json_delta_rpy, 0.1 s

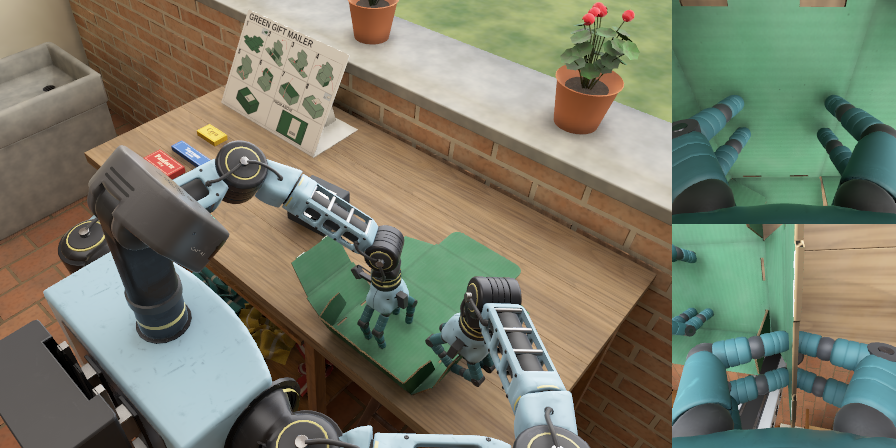R 459 -199 109, -1 19 -98, 0 -98 -19, 0, tips 19 -2 106, 19 12 106, -19 12 106, -19 -1 106. L 494 -23 18, 1 -11 -99, 100 0 1, 73, tips 19 45 131, 19 -44 129, -19 -43 131, -19 43 131. Base. Camera -129 -483 1045, 52 51 -69, 70 -71 0

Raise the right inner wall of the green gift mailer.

{"right": {"position": {"x": -0.4, "y": -2.1, "z": -1.2}, "thumb": {"thumb_x": 0.0, "thumb_y": -3.0, "thumb_z": 0.9}, "index": {"index_x": 0.0, "index_y": 4.2, "index_z": 1.2}, "middle": {"middle_x": 0.0, "middle_y": 3.2, "middle_z": 1.3}, "ring": {"ring_x": 0.0, "ring_y": -3.9, "ring_z": 1.9}}, "left": {"grip": 0.62}, "base": {"forward": 0.1, "left": 0.1, "turn_left": 0.1}}
